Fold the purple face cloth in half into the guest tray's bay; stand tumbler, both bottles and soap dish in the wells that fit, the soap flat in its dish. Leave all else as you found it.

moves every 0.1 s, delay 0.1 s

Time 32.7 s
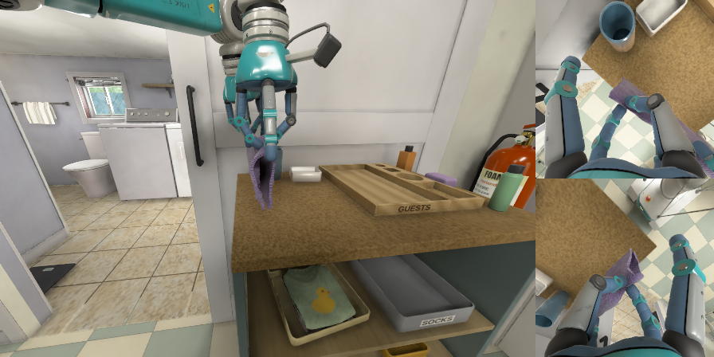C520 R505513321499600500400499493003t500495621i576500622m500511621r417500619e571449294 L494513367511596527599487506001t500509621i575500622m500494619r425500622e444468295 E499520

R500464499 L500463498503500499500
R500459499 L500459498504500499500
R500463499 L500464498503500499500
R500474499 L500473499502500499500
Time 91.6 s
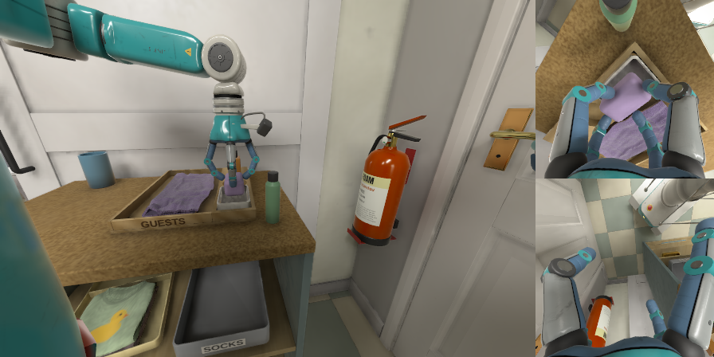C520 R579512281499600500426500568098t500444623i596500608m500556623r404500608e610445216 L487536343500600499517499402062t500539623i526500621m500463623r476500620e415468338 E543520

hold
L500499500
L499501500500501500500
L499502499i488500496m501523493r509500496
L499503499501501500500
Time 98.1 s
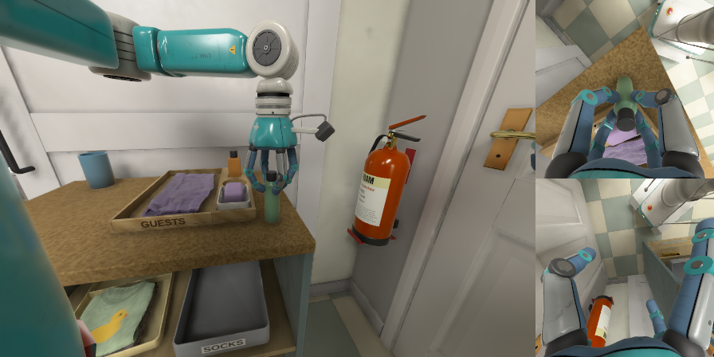C520 R579512281499600500426500568098t500444623i596500608m500556623r404500608e610445216 L508536330500600500535500406023t500519621i518500621m500482620r481500621e437475346 E543520

L498475502500499500500
L495464509500497500500
L490458519500495500500
L485461531500492500500
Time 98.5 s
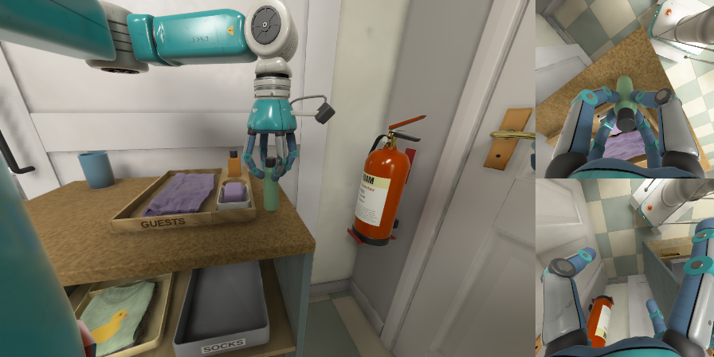C520 R579512281499600500426500568098t500444623i596500608m500556623r404500608e610445216 L507527332500600500537500407023t500519621i518500621m500482620r481500621e436471345 E543520

L481469539500490500500
L479476544500488500500
L478481547500488500500
L477483548500488500500
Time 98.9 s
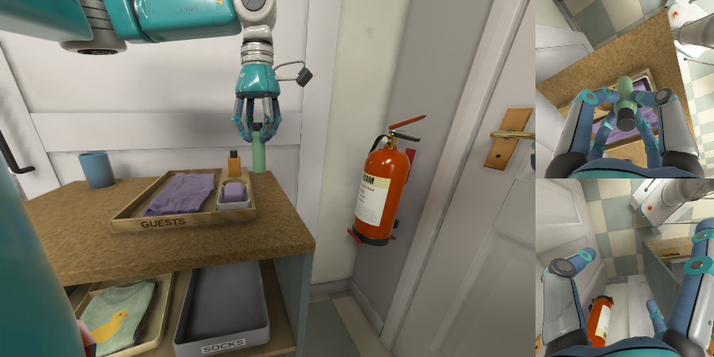C520 R579512281499600500426500568098t500444623i596500608m500556623r404500608e610445216 L500514348500600500550500413023t500519621i518500621m500482620r481500621e427465342 E543520

L477484548500488500500
L477484548500487500500
L478484548500487500500
L478487548501488500500e505496501
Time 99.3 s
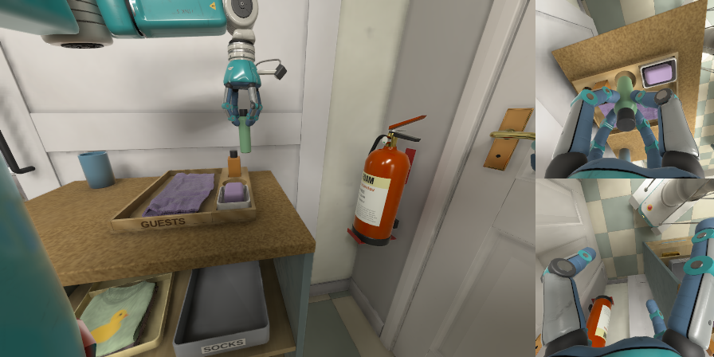C520 R579512281499600500426500568098t500444623i596500608m500556623r404500608e610445216 L490507369500600499565499424023t500519621i518500621m500482620r481500621e424463341 E543520

L478492547501488500500
L480502542501489500500
L484514534500491500500
L489524524500493500500
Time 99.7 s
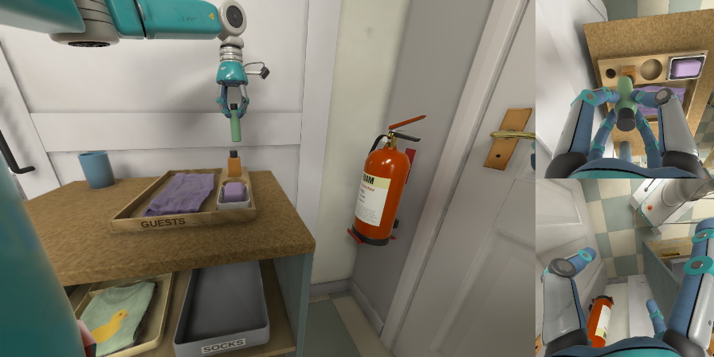C520 R579512281499600500426500568098t500444623i596500608m500556623r404500608e610445216 L481505389501600499577499436023t500519621i518500621m500482620r481500621e427463342 E543520

L492529515
L496532508501498500500
L498533503
L499529501
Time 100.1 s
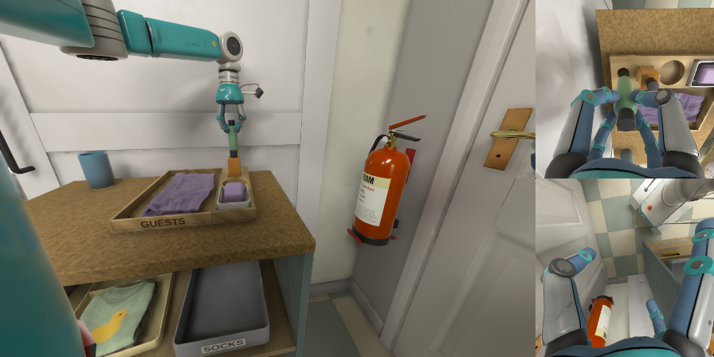C520 R579512281499600500426500568098t500444623i596500608m500556623r404500608e610445216 L478517397500600499581499442023t500519621i518500621m500482620r481500621e429468343 E543520

L500522500
L500511499
hold
L499498499
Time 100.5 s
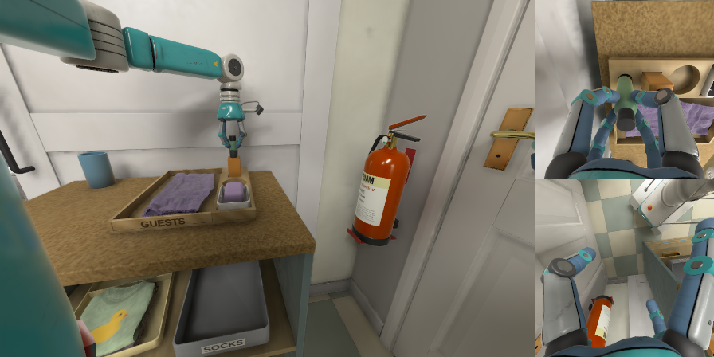C520 R579512281499600500426500568098t500444623i596500608m500556623r404500608e610445216 L478528397500600499582499442023t500519621i518500621m500482620r481500621e428472343 E543520

hold
hold
L500501499499500501500
L500503499498500502500
L500504499
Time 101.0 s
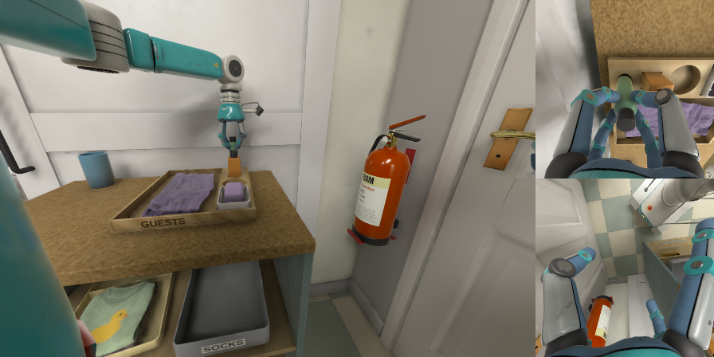C520 R579512281499600500426500568098t500444623i596500608m500556623r404500608e610445216 L478528397499600498582500442023t500519621i518500621m500482620r481500621e428472344 E543520

L499504500
L499504499
L500504499m500511495r514500493
L500504499
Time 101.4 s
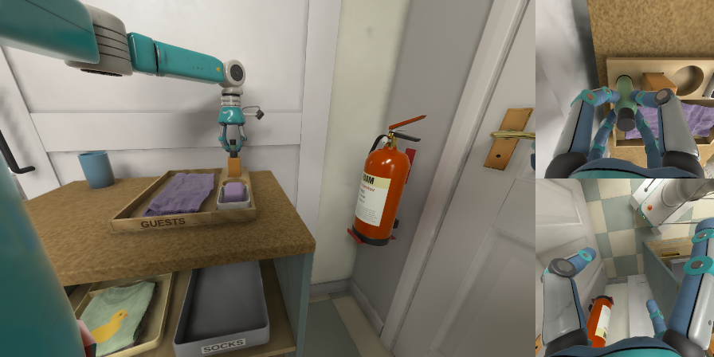C520 R579512281499600500426500568098t500444623i596500608m500556623r404500608e610445216 L477531397499600498582500442023t500519621i518500621m500482620r481500621e430474344 E543520

L500504500
L499504499
L499504499
L499504499
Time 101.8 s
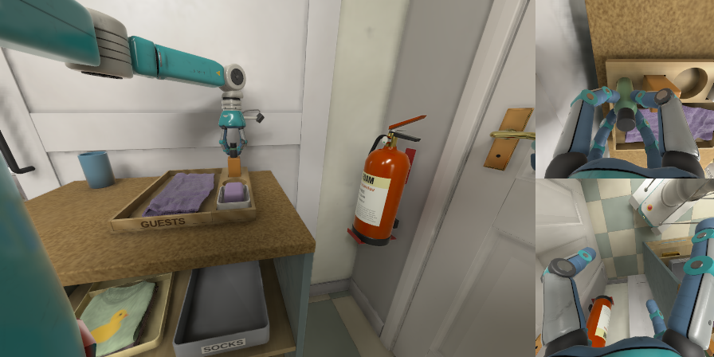C520 R579512281499600500426500568098t500444623i596500608m500556623r404500608e610445216 L478533397499600498582500442023t500519621i518500621m500482620r481500621e430475344 E543520

L500504499
L500503499
hold
L499500500
hold
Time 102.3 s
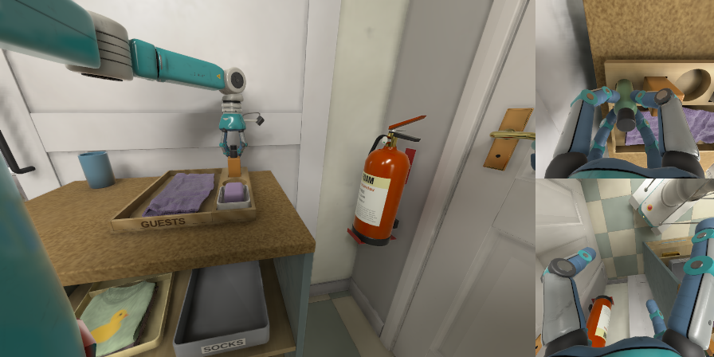C520 R579512281499600500426500568098t500444623i596500608m500556623r404500608e610445216 L478535397499600498582500442023t500519621i518500621m500482620r481500621e430475344 E543520

hold
L499499500
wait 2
L500499499
hold
L499498500
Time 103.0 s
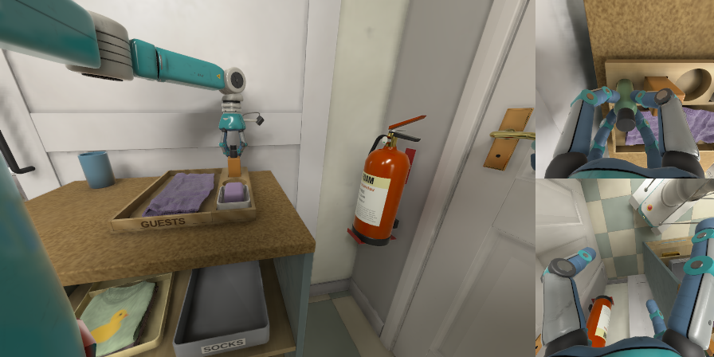C520 R579512281499600500426500568098t500444623i596500608m500556623r404500608e610445216 L478535397499600498582500442023t500519621i518500621m500482620r481500621e430475344 E543520

hold
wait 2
Lm500511496r513500494
L500499499t500496498i493500497m500505498r507500497
Lt500501500i500500501m500500499r500500501
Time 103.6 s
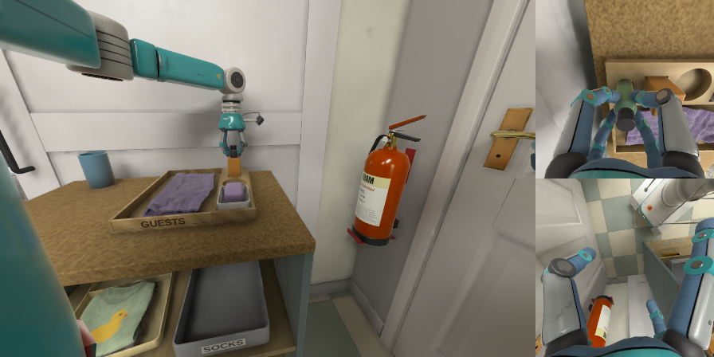C520 R579512281499600500426500568098t500444623i596500608m500556623r404500608e610445216 L477535397499600498582500442023t500519621i518500621m500482620r481500621e430475344 E543520

Lt500502500i502500500m500499500r499500500
Lt500503500i503500500m500497500r497500500
Lt500503500i503500499m500497500r497500499
Lm500497500
Lt500502500i504500500r498500500
Lt500503501i505500502m500496502r497500502
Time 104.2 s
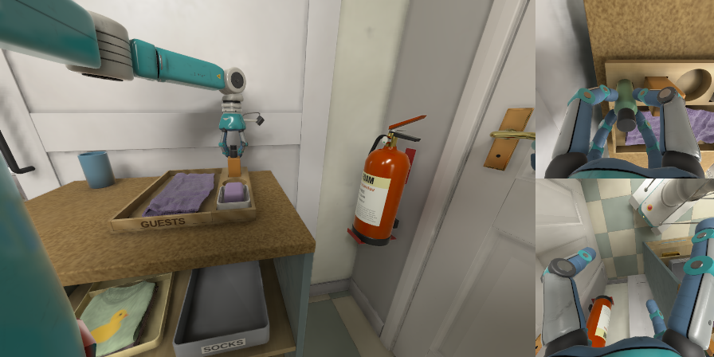C520 R579512281499600500426500568098t500444623i596500608m500556623r404500608e610445216 L478535397499600498582500442032t500523622i521500621m500478621r477500621e430475344 E543520

L499492499t500504501i505500502m500496502r496500502
L499482499i504500502m500495502r496500502
L493470498t500511501i512500501m500488501r489500501
L482462495t500518501i519500501m500481501r481500501
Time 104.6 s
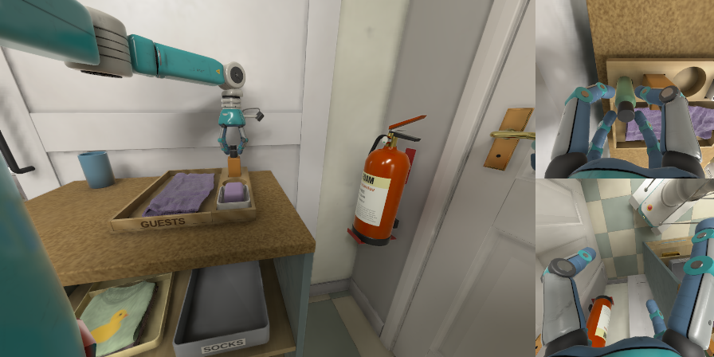C520 R579512281499600500426500568098t500444623i596500608m500556623r404500608e610445216 L477530397499600498582500442040t500527622i527500623m500474623r473500623e430474344 E543520

L468465493t500521500i521500500m500479500r479500500
L455476490t500515500i516500500m500484500
L448487489500500500500
L446494489
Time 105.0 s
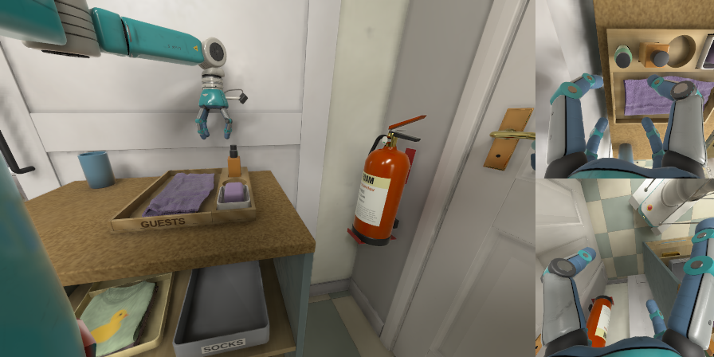C520 R579512281499600500426500568098t500444623i596500608m500556623r404500608e610445216 L462518394499600498582500442081t500548623i547500623m500453623r454500623e419467340 E543520

L446498489r498500500
L446500489500500500500
L446501488
L445501488
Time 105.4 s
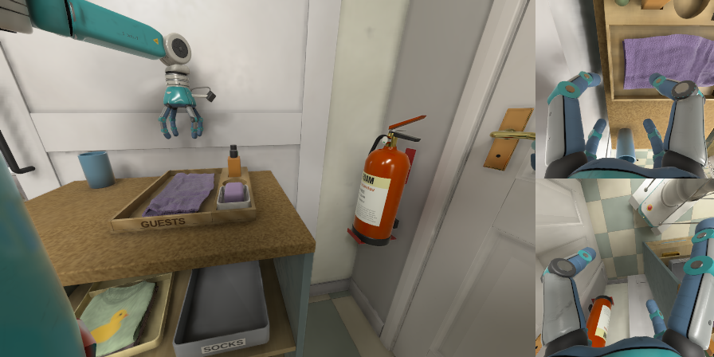C520 R579512281499600500426500568098t500444623i596500608m500556623r404500608e610445216 L439518390499600498582500442084t500549623i549500623m500451623r451500623e404461330 E543520

L445501489
L447500489501500499500
L447500489
L445501489
